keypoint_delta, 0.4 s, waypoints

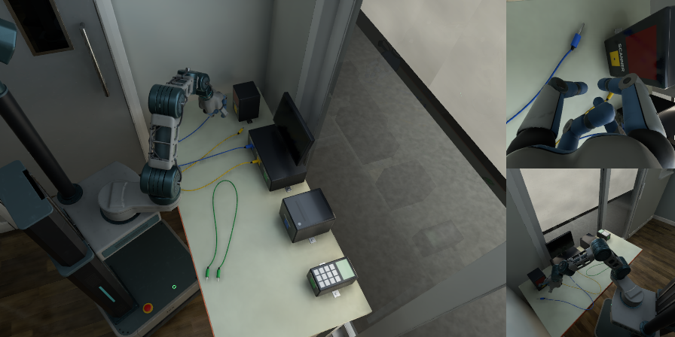R -84 1230 1120, 28 93 24, 78 -7 -62, 21, tips 0 -20 158, 30 0 158, 0 20 157, 24 0 98. Base. Camera 2124, 4 83 56, 100 -5 0

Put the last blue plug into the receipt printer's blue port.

R496503595446513460449518483t500500500i500500500m500500499r500500500 B500500500
